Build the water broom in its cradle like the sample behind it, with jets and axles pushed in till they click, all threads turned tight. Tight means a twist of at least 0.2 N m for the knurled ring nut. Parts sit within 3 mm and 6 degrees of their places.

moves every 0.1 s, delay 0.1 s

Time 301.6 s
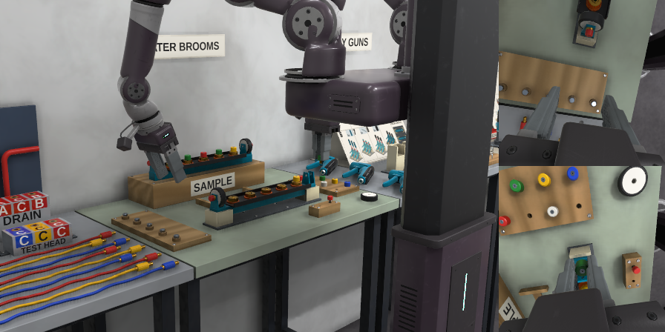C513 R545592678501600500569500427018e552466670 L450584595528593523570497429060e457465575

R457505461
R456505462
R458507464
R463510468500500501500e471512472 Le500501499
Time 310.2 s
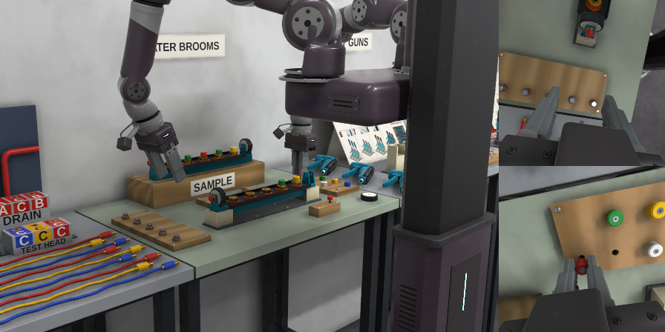C513 R536611718500600500569500427018e556493687 L450584595528593523570497429060e457465575

R485477458
R481484449
R480488446
R480489445
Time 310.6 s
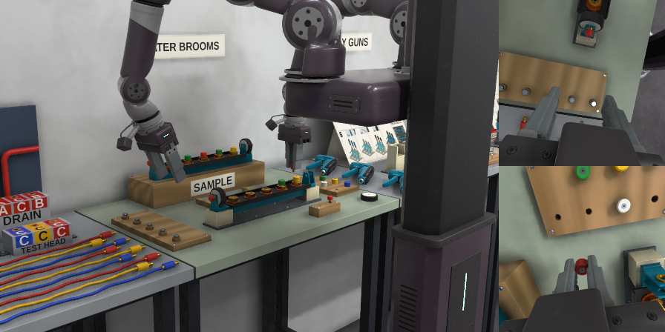C513 R529603699500600501569500427018e547482677 L450584595528593523570497429060e457465575

R480488445
R480488445
R480488445
R480489445
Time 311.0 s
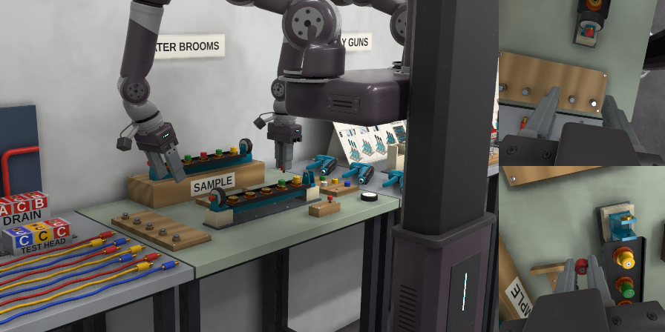C513 R520598677500600501568500427018e538474663 L450584595528593523570497428060e457465575

R480489445
R481490446
R483496449
R485504456
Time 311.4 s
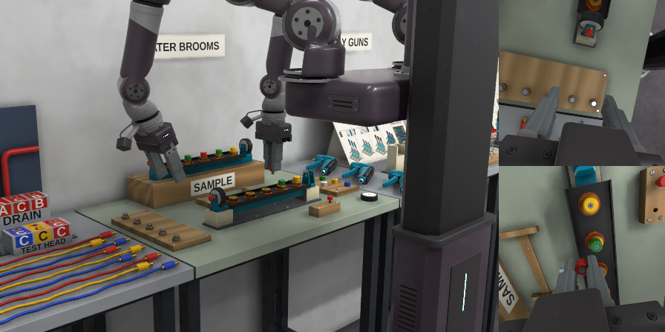C513 R512595655501600501569500427018e531470647 L450584595528593523570497428060e457465575

R490512471
R496516487499500501500
R500512496
hold
